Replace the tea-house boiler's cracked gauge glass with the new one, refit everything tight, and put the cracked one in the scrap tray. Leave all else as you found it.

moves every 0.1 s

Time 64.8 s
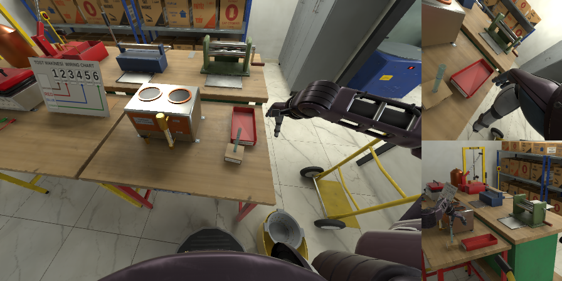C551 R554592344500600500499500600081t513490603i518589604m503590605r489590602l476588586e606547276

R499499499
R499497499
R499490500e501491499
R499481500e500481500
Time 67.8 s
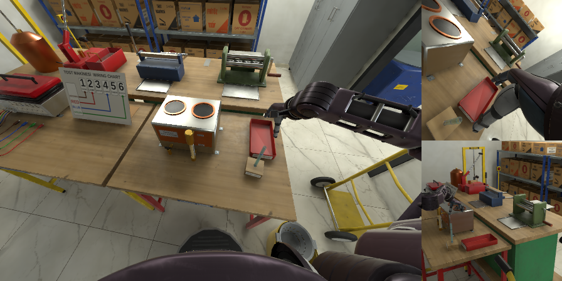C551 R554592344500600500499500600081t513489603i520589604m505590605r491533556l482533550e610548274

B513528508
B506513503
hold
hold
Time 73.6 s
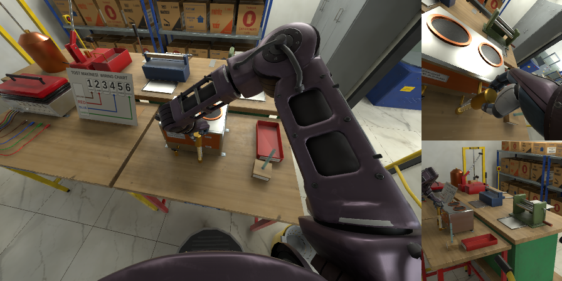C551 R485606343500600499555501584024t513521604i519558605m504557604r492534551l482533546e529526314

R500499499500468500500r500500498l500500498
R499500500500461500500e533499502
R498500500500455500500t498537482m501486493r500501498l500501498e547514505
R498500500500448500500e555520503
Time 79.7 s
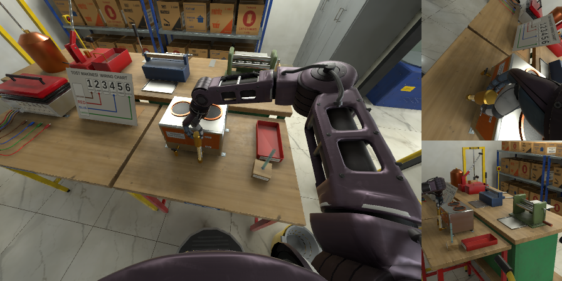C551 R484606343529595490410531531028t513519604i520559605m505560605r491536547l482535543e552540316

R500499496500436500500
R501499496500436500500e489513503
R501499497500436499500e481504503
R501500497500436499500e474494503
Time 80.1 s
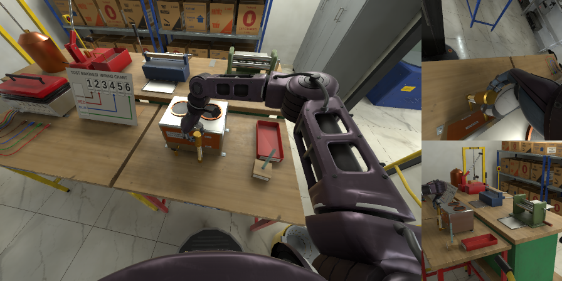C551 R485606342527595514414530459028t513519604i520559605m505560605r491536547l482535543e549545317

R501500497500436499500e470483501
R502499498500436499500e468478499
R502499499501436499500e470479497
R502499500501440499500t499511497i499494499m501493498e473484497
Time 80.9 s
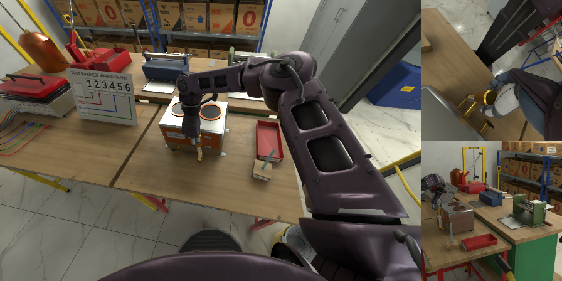C551 R485606342500595531495530405032t513516605i521560605m505561605r491536547l482535543e534537317

R497499500500561499500t500496500
R497499500500563500500e523500500
R498499501500564500500r500499504l500500501e525502500
R498500501500563500500i500501500r500499503l500498505
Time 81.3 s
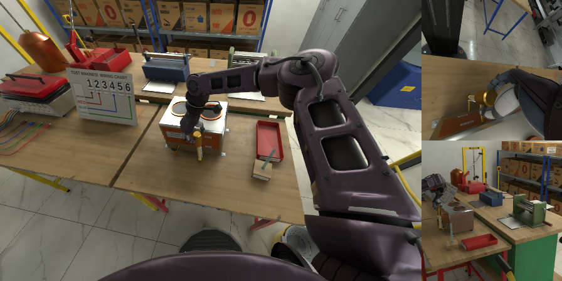C551 R485606343527595516419531451040t512513605i520564605m505565605r492535549l482535544e542536316

R498499502500563500500r500498506e517489496
R498499502500563500500r500500503l500499502e513488496
R499499501500563501500i499501500r500500503l500500501
R500500501500562501500t500501500r500500502l501500501
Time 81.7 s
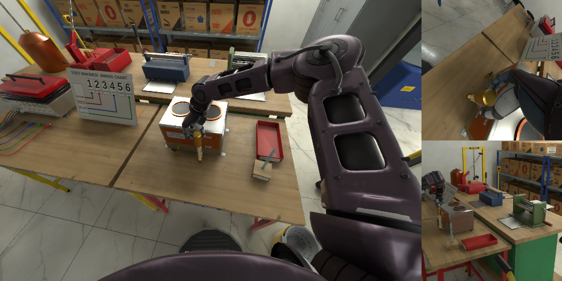C551 R485606343531595493407531521040t513512605i520565605m505565605r492535553l481533547e547530315

R500499501500560500500r500499503l501499502
R500499501500559500500r500500502l501500501e488481494
R501499500500560500500r500500501l500500501e499501500
R502500500500562501500l500500501e508518506
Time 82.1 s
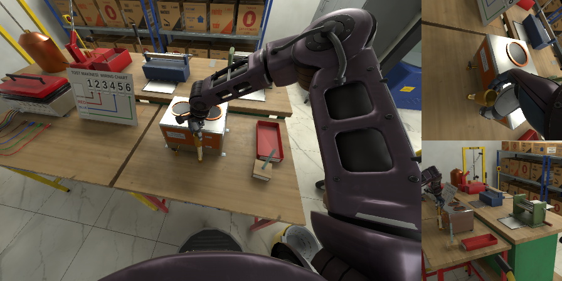C551 R485606343513595471462531587040t513513605i520565605m505565605r492534555l482533549e543523313

R502500501500563500500l500500501e504524508
R502499500500564500500
R501500499500563500500
R501499497501563500500t500504500i500497500m500496500e475494499
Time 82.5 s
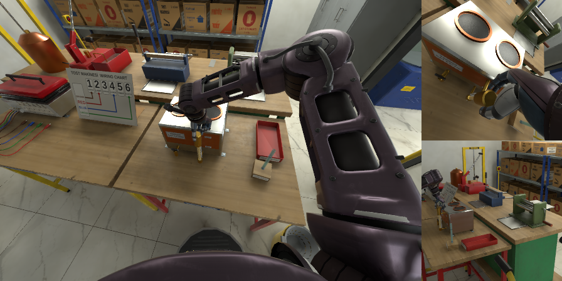C551 R485606343485595472543531585040t513513605i520565605m505565605r492534555l482533550e541529315

R501500496500563499500t500506500i500493500m500494500
R501499496500562499500t500506499i500497500m500497499e472492496
R500500497500544500500t500500499i500495500m500495500e478492496
R499499499500520500500t501499500i501500500m500495500
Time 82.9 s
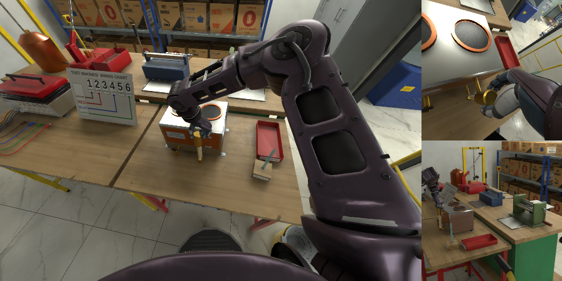C551 R485606343472595488587531539032t512517604i520561605m505561605r492534555l482533550e532526314

Rt501500500m500501500
Rt501507499i500498499m500499499
Rt501513498i499495499m500497498r500500497l501500498
Rt501507499i499497499m500497499
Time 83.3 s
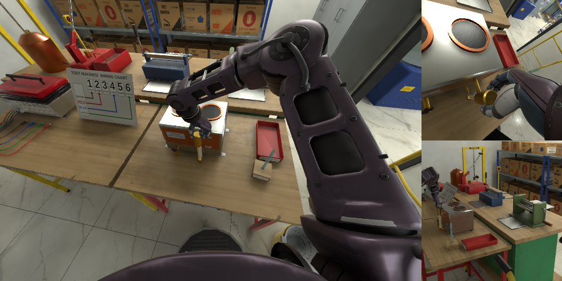C551 R485606343471595488588531535030t512518604i520560605m505560605r492534554l482533549e531526314

Rt501507499i499496499m500497499
R500500500t501508499i499495499m500496499r500500498l500500498
Rt501509499m500495499r500500498
Rt501510498i500494499r500500498l500500498
Rt502511498m500495499r500500498l501501498
Rt502512498r500500498
Rm500494498r500500498l500501498
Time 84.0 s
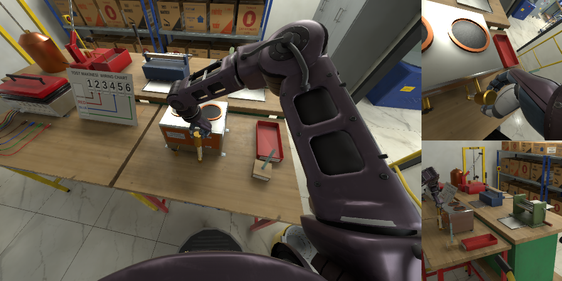C551 R485606343471595488588531535029t512518604i520559605m505560605r492534550l483533545e531526314

R499500500500491500500r500501498
R499500501500468500500
R498499502500448500500e516495499
R497499501500438500500t501513497i499494499r500501499l500501499e525503502
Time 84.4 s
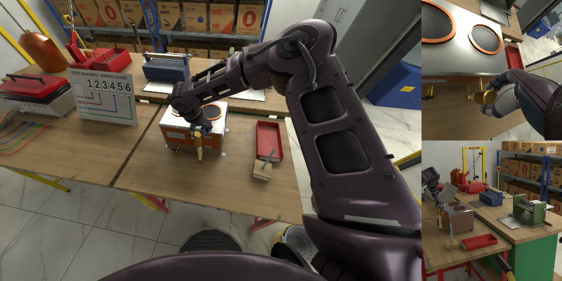C551 R485606343478595478569531566029t513518605i520559605m505559605r492535548l482534544e534525314

R497499501500436500500t500514497
R497500500500437500500t500515497i499493499m500493498e533520505
R497500500500436500500r499501499
R497500499500436500500t500515496
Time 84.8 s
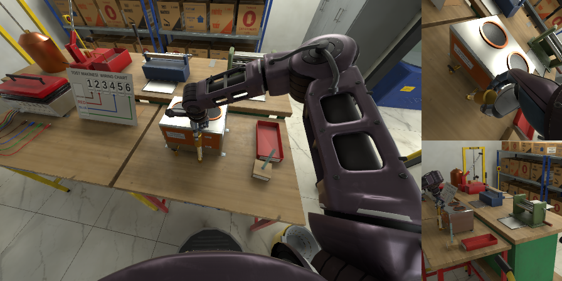C551 R485606343503595469492531595029t513518605i520559605m505559605r492536547l482535543e546531315

R497500498500436500500
R497500498500438500500
R497500497499437500500
R498500497499436500500e503520503
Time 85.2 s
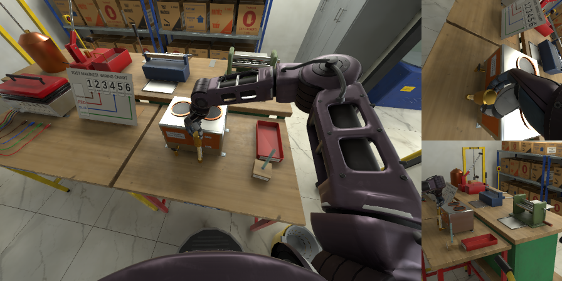C551 R485606343526595483422531554029t513518604i520559605m505559605r491536547l482535543e552539316

R498500497499436499500
R499500496500436499500e490518504
R500500496499435499500e486514503
R501500496499435499500t498514496i499492498e481508503
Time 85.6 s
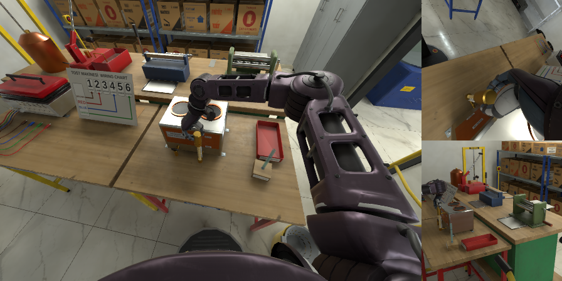C551 R485606343529595510409531473029t514519604i520560605m505559605r491536547l482535543e549545317

R501500496499436499500e474492502
R502500497500436499500e469477500
R502500498500437498500e467476498
R502500499500436498500e468479496
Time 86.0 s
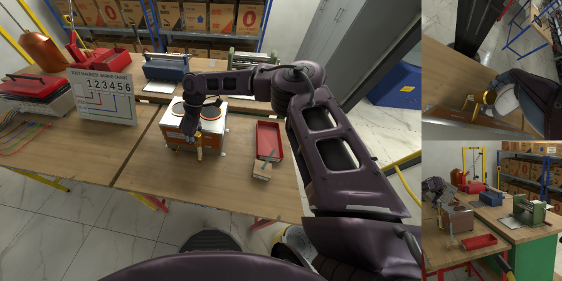C551 R485606343514595528454531417029t512519604i520560605m505560605r491536547l482535543e539540317

R502500499500446498500t499509498i499495499m500496499e474483496
Rt500502500i500499500m500499500
R500500500500503499500t500498500i500502500m500502500
R498500500500534500500t500496500i500504500m500504500e505495499
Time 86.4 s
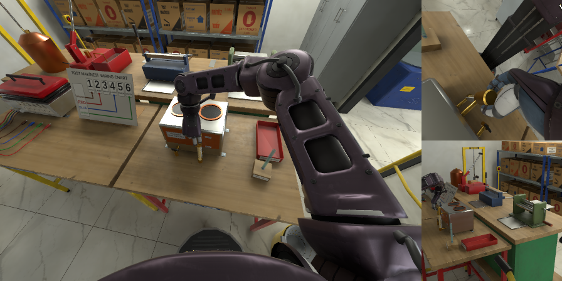C551 R485606343499595531503531405031t512517604i520561605m505560605r491536547l482535543e533536317

R497500500501553500500t501496500i500504500m500504500
R497499500501561500500e520499501
R497499500500563500500e527505501
R498500501499564501500i500501500m500501500r500500501l500499502
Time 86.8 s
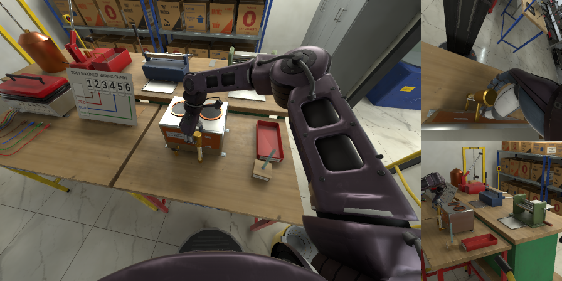C551 R485606343519595526443532424038t513514604i520564605m505564605r491536547l482535543e540535316

R498500501500563501500m500501500r500500503l501498503e522496498
R498499501500562500500r500499503l500499504e518493497
R499499501500562501500r500498505e515490496
R499499502500563501500r500499503l500500501
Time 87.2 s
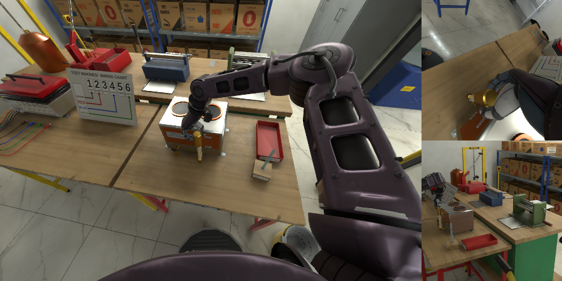C551 R485606343532595499405532506039t513513604i520565605m505565605r491535551l482533547e547533315

R500499501500563501500r500500503l500500501
R500499501500561500500r500500502l500500501e488475493
R500499500500560500500e496493498
R501500500500562500500l501500501e504512504
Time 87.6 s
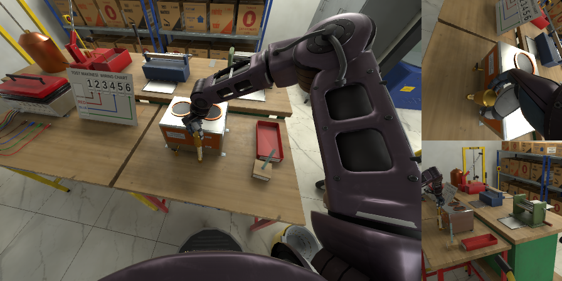C551 R485606343520595476442531575039t513513604i520565605m505565605r491534554l481533548e544524313

R502500501500564501500r500500501l501500501e505523507
R503500501501564501500e497518506
R502500500501564500500l500500501
R501499498500563500500r500499501
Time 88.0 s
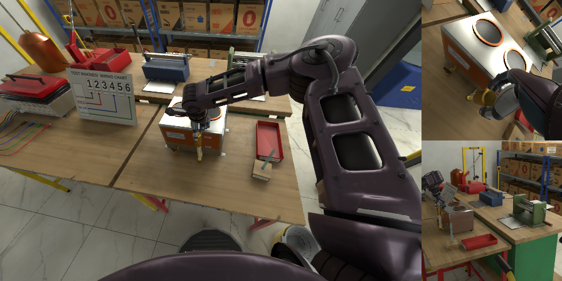C551 R485606344496595470511531594039t513513604i520565605m505565605r491534555l482533549e543531315

R500500497500563500500t500508500i499492500m500492500l500499501e472490497
R501500496500563500500t500503500i499499500m500499500e468486495
R501499497500556499500t500508499i499497499m500497499r500500499l501500500e470486494
R500498498500534499500t501512498i500497499m500497499r500500497l501500498
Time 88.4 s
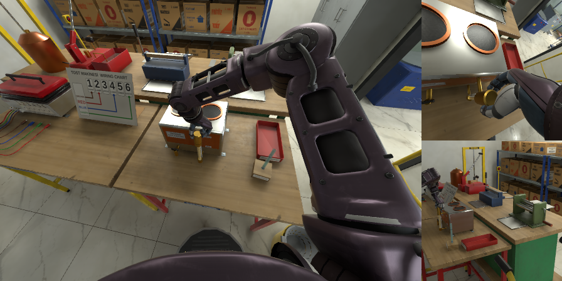C551 R486606343473595486583531546033t512516604i520562605m505562605r491534555l482533550e533526314

Rt502514497i500494499m500495498
Rt502514497i500494499m500494498l501500498
Rt502514497i499494499m500493498r500500498l501500498
Rr500500498
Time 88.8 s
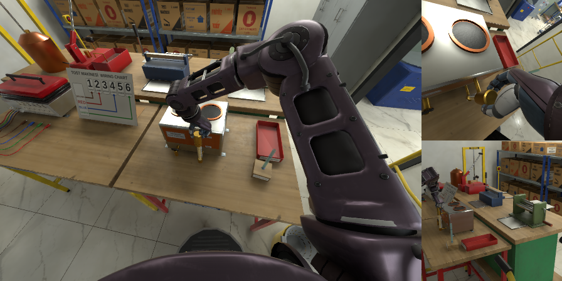C551 R485606343472595489588530536029t512519604i520559604m505560604r491533553l483533547e531526314

R500500500500482501500m500494499r500500498l500500498
R498500500500458501500r500500498l500500498e514496500
R498500500500442501500r500500498
R497500500500437500500e527507503
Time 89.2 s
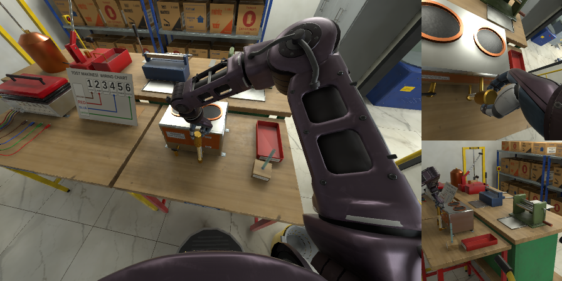C551 R485606343477595479570531565029t513519604i519560605m505560604r492533550l482533545e535525314

R497500500500436500500r500501498l500501499e533517505
R497500499500436500500e533523505
R497500499500436501500
R497500498500436501500
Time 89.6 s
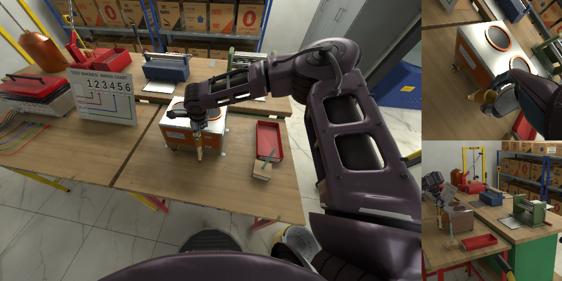C551 R485606343505595470484531594029t514519604i519560605m505560605r492534548l482534544e547532315

R497500498500436500500e516515501
R497500497500437500500t499514496i500494499r500501499l500501499
R498500497500436500500
R498500497500436500500
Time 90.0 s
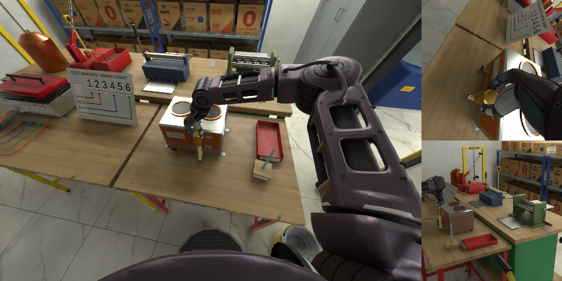C551 R485606343526595485416530546029t513519604i520560605m505560605r492535548l482535543e553539316

R499500497500437500500e494521504
R499500497500436500500t498513497r500501499e487515504
R500500497500436500500e481509504
R500500497500435499500e476502503
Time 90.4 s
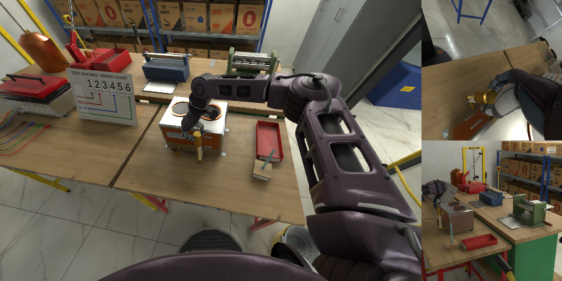C551 R485606343527596511411530465029t513519604i520560605m505561605r492536547l482535543e549546317

R501500497500435499500e470488502
R501500498500436499500e466475499
R501500498501436499500e465473497
R502500499501437499500t499512497e469479496
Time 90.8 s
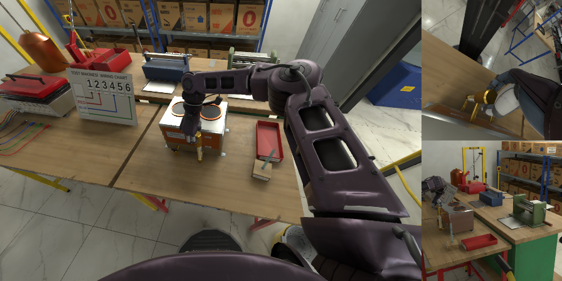C551 R485606343508595529472530409029t512519604i520560605m505561605r492536547l482535543e537539317

R501500499500455499500t500505499i500497500m500497500
R500500499500483499500t500499500i500501500m500501500e491494498
R499500499501516499500t500498500i500503500m500503500
R498500500501543499500t500497500i500505500m500505500e508493499
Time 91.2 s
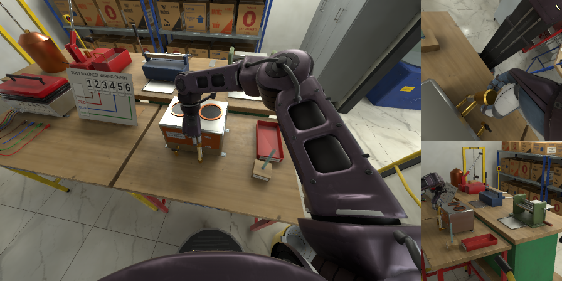C551 R485606343498595530506530405031t513518604i520561605m505561605r492536547l482535543e533536317

R497500500500558500500t500497500
R497499500500563500500i500502500m500501500e525502501
R497499500500564500500t500498500r500500502l500500502e528505501
R498499501500563500500m500501500r500499503l500499503e526501499
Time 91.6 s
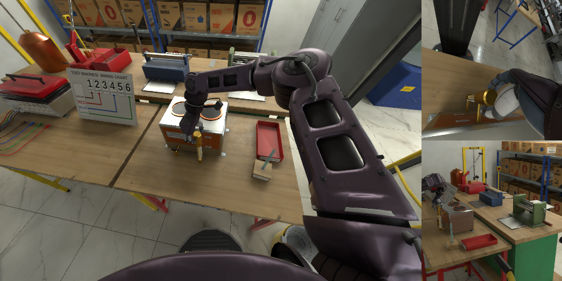C551 R485606343520595523437531429038t512515604i520565605m505565605r492536547l482535543e541536317

R498499501500563500500t500499500m500501500r500498506l500498505e521494497
R498499501500563500500t500499500i500501500e515486495
R498499501500562500500r500500503l500500502e509482494
R499499502500563500500r500500502l501500501
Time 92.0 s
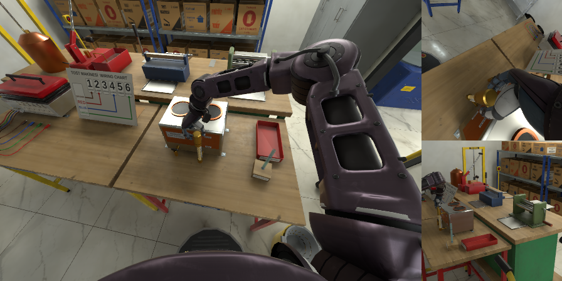C551 R485606343531595495406531514039t512514604i520565605m505566605r492534553l482533548e547531315

R500500501500562501500r500500502l501500501e490472492
R501499500500562500500e491480494
R501499500499561500500l500500502e499499500
R501499501500562500500r500500501e504515505
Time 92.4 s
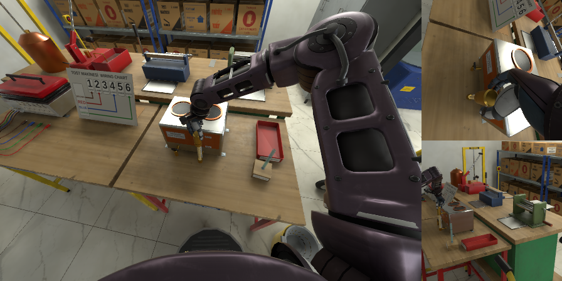C551 R485606343517595473449532580040t512513604i520566605m505566605r492534555l482533549e545524313

R502500501500563500500
R502500500500564500500
R501499499500563500500
R501499497500563499500t500501500i500499500m500499500
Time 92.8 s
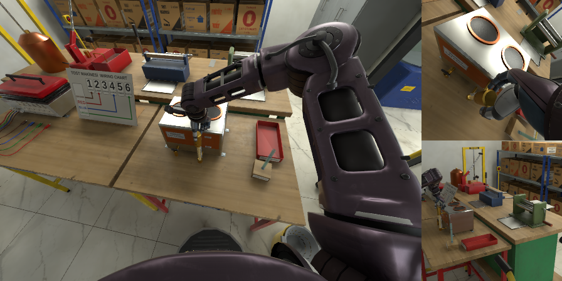C551 R485606343489595470529532590040t512513604i520566605m505566605r492534555l482533550e541526314

R501500497500563499500t500511500i500489500m500489500
R501500497500563499500t501504500i499498500m500498500l500500499e477500499
R500500497500547500500t500504500i500496500m500496500l501500500
R500499498500525500500t502503500i499499500
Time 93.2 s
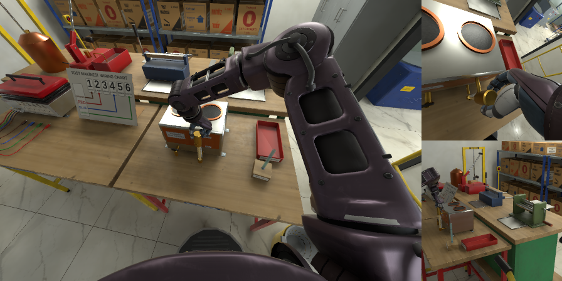C551 R485606343472595485583531546032t511517605i520561605m505561605r492534555l482533550e533527314

Rt501509499i500495500m500495499r500500498l500500499
Rt501511498i499495499m500494498l500500498
Rr500500497
R499500499500494500500t502512498i499495499m500494499l501500498
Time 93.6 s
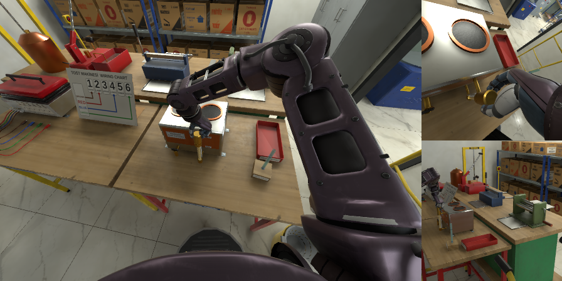C551 R485606343471595488588532535029t512518605i520559605m505560605r492534553l482533548e532527314

R499500500500473500500r500500498l501500498
R498499501500451500500t501511498r500500498
R497500501500438500500r500500498l500500498e520499500
R496500501500435500500
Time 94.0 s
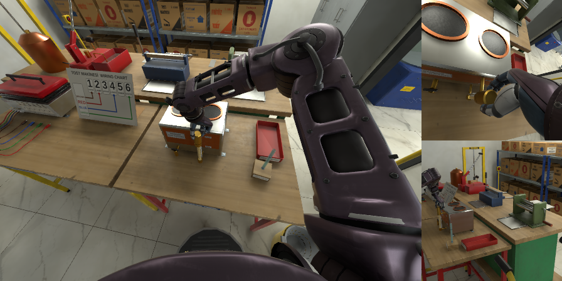C551 R485606343482595474555531577029t513518605i520560605m505560605r492534551l483533546e537527314

R496500500500437500500t499511497r500500498l500500498e528513503
R496500500500437500500t499513497i500494499m500493498r499500498e529516503
R497500499500437500500t499511498i500495499m500494498r499500498l500501498e524515502
R496500498500436500500t499512497r500501498
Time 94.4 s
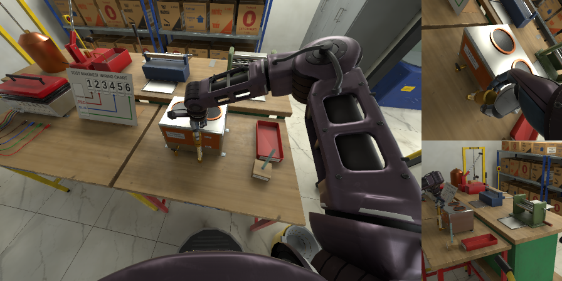C551 R485606343509595470475531592029t513518605i520559605m505560605r492534549l482533544e547531315

R497500498499436500500t499514497i499494499m500494498r500501499
R497500497499436500500t499515497m500493498r500501499l500501499
R498500497500436500500t499516496i499493499r500501499
R498500497500436500500e499520503
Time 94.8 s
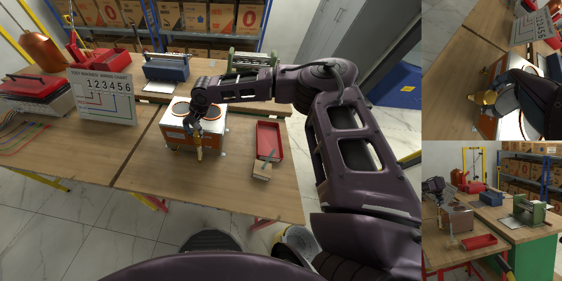C551 R484606343527595484418532548029t513518605i520559605m505559605r492535548l482535543e552540316

R499500497500435500500r500501499
R499500497499436499500e485512503
R500500497500436499500
R500500497500436499500e475494502
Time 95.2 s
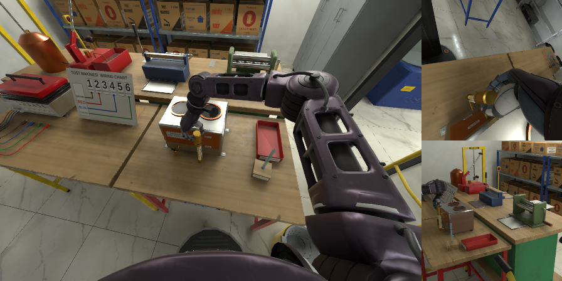C551 R484605343528595515415531457029t513518604i520559606m505560605r492536547l482535543e547546318

R501500497500435499500e470479500
R501500498500436498500e467472497
R502500498501437498500e469478497
R502499499501442499500t499511498i500495499m500494499e474484497
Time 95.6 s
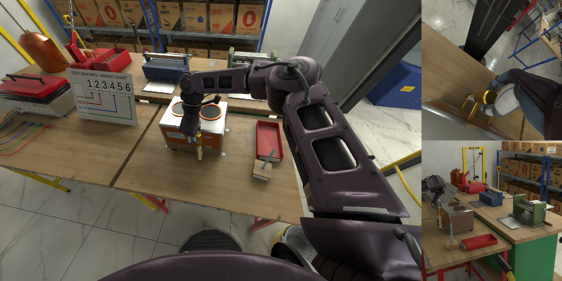C551 R485606343506595531480531407029t513518604i520559606m505560605r492536547l482535543e536538317

R501499500500466499500t500503500i500499500m500498500
R499500500500496499500t500499500i500501500m500501500
R498500500501528499500t500497500i500503500m500504500e503496500
R497500500501550499500t500495500i500506500m500505500
